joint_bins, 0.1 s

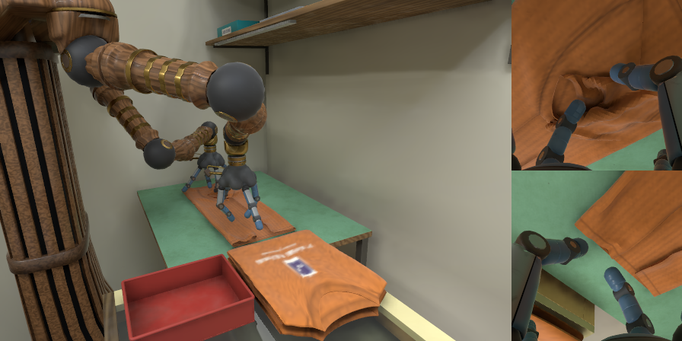R joints 62 83 -120 130 64 -73 72, 466 -252 928, 0 -1 -100, 100 3 0, 36, tips 0 -28 179, 146 0 157, 0 28 179, -146 0 157. L joints -66 49 104 115 -47 -97 -137, 536 259 863, 0 0 -100, -8 100 0, 50, tips 0 35 179, 143 0 160, 0 -35 179, -146 0 158. Torso joints 451. Base. Camera 88 -1196 1377, 41 87 -28, 90 -43 -3

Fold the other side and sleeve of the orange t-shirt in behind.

128 128 128 128 128 128 128 47 128 128 128 128 128 128 128 128 128 128 128 128 128 127 129 126 129 130 129 66 128 128 128 128 128 128 128 128 128 128 128 128 128 128 128 128
